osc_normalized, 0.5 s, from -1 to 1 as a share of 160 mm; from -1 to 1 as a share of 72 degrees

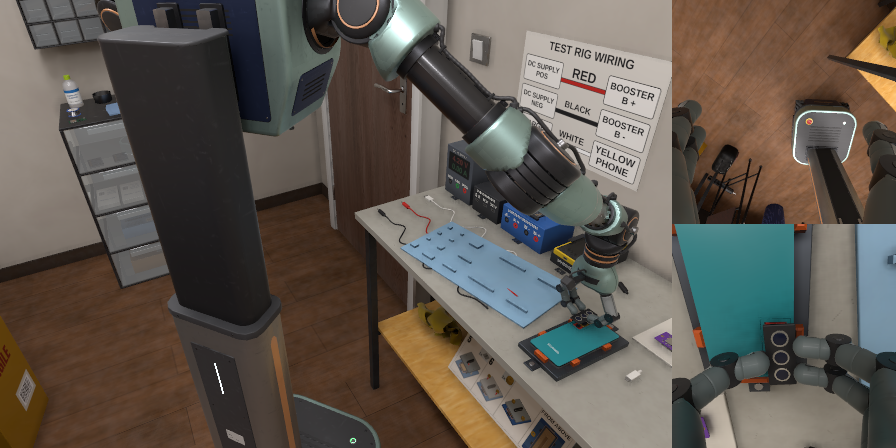R 259 -621 36, 0 1 -100, 60 80 1, 17, tips 0 -20 130, 12 15 131, -12 15 131. L 540 306 251, 0 0 -100, 0 -100 0, 126, tips 0 75 145, 12 -74 147, -12 -74 147. Base. Camera -626 -538 775, 74 41 -54, 45 -89 -6

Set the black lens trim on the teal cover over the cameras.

[-0.009, -0.025, -0.035, -0.001, 0.004, -0.015, 0.97, 0.000, 0.000, 0.000, 0.000, 0.000, 0.000, 0.000, 0.000, 0.000, 0.000, 0.000, 0.000, 0.000, 0.000, 0.000, -1.00, 0.000, 0.000, 0.000, 0.000, 0.000, 0.000, 0.000, 0.000, 0.000, 0.000, 0.000, 0.000]
